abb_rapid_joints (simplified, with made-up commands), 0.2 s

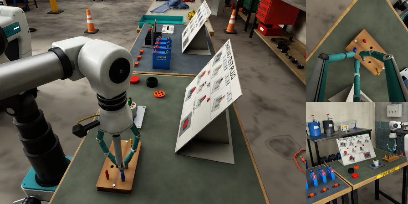R joints 114 66 -106 121 98 -88 -50, 511 -316 88, 0 1 -100, -24 97 1, 16, tips 0 -14 199, 13 7 200, -12 7 199. Torso joints 308. Base. Camera 626 -654 545, -7 80 -59, 100 9 0
MoveAbsJ [113.8,65.9,-105.9,120.9,97.9,-87.8,-50.1], v10, fine, tool0;
g_MoveTo 15.6;
Set_thumb [0.0,-14.0,199.3];
Set_index [12.7,7.4,199.6];
Set_middle [-12.1,6.9,199.2];
Set_torso [307.9];
Set_base [0.0,0.0,0.0];

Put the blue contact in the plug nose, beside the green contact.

MoveAbsJ [112.9,66.6,-106.3,120.6,96.6,-87.3,-51.2], v80, fine, tool0;
g_MoveTo 15.9;
Set_thumb [0.0,-13.2,199.2];
Set_index [13.4,7.4,199.6];
Set_middle [-12.5,6.6,199.2];
Set_base [0.0,-0.1,0.0];
